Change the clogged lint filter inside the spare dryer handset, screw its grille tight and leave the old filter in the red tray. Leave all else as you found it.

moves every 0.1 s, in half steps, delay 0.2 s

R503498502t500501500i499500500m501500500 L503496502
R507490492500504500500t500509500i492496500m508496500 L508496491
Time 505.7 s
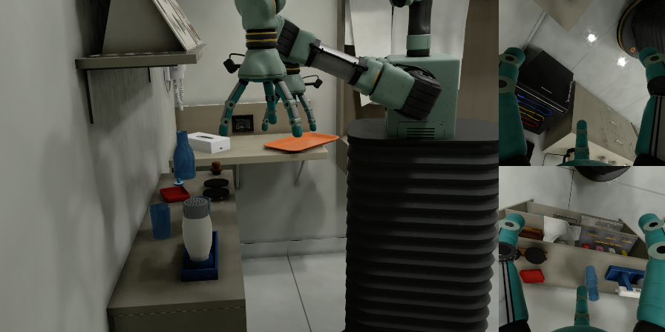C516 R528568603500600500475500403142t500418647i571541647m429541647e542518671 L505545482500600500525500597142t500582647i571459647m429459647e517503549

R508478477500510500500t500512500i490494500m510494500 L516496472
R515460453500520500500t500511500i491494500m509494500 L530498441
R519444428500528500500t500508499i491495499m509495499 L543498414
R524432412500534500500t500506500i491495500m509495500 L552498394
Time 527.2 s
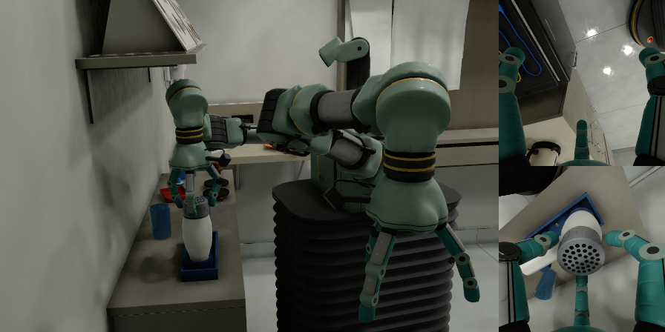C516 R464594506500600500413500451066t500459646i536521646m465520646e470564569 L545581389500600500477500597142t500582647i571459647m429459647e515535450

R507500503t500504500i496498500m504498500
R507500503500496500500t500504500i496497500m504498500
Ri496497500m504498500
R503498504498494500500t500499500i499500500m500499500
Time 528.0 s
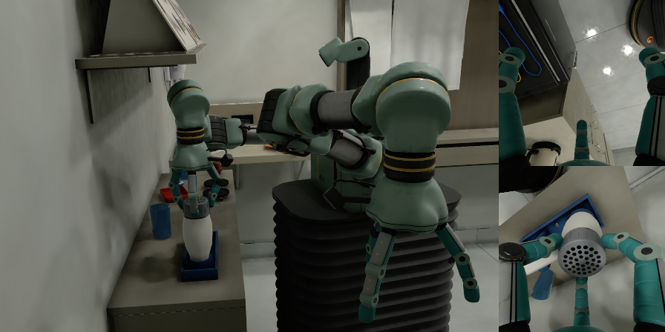C516 R465594506500600500416500446053t500466646i529517646m470517646e469565570 L545581389500600500477500597142t500582647i571459647m429459647e515535450

R501496504500408500500e502454514
R500496502500386500500
R502496502498372500500
R502496502498366500500
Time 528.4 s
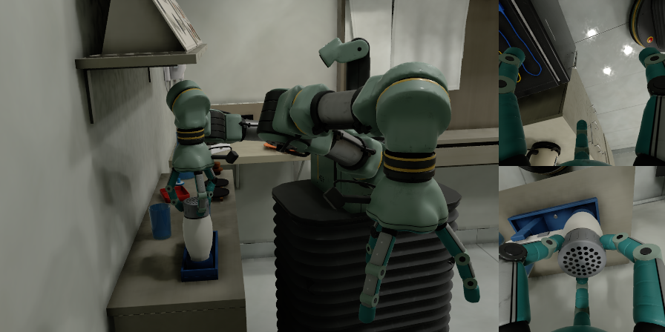C516 R465594506500600501445501417050t500467645i528517646m471517646e469561571 L545581389500600500477500597142t500582647i571459647m429459647e515536451

R503496504498364500500
R502496502500364500500
R502496502500366500500
R502496502500366500500
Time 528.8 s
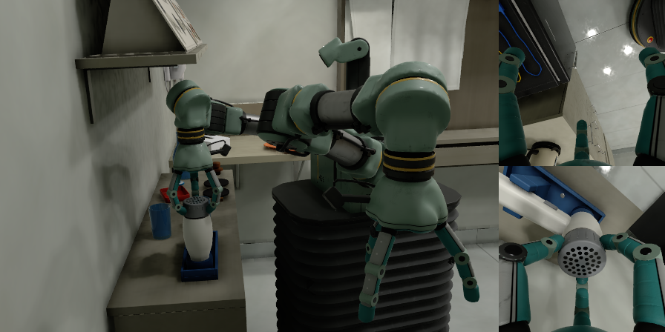C516 R465594506500600500522500403050t500467645i528517646m471517646e470555574 L545581389500600500477500597142t500582647i571459647m429459647e515536451

R503496504500366500500
R503496504500364500500
R503496504500364500500e506486499
R502496502500364500500
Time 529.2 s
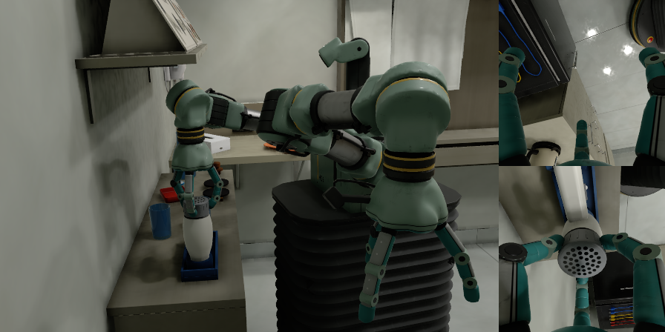C516 R465594506500600500586500449050t500467645i528517646m471517646e471550575 L545581389500600500477500597142t500582647i571459647m429459647e515536450

R502496502500364500500
R503496504500366498500
R503496504500366498500
R503496504500366500500
